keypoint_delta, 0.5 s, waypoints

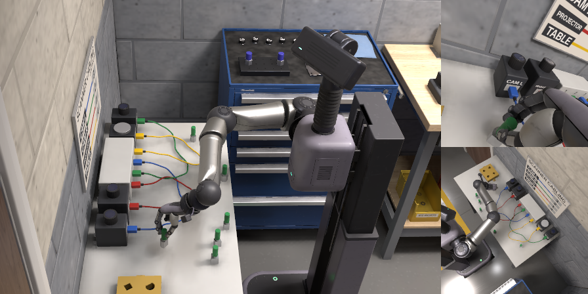R -103 1224 1070, -21 93 -29, -82 0 57, 9, tips 13 27 104, 20 49 105, 6 49 106, -8 34 49. Base. Camera 1311, 3 64 77, 100 -5 0

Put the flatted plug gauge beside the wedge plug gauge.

R584469562494500507509501496t500513496i499495498m499491496r500502498 B500500500
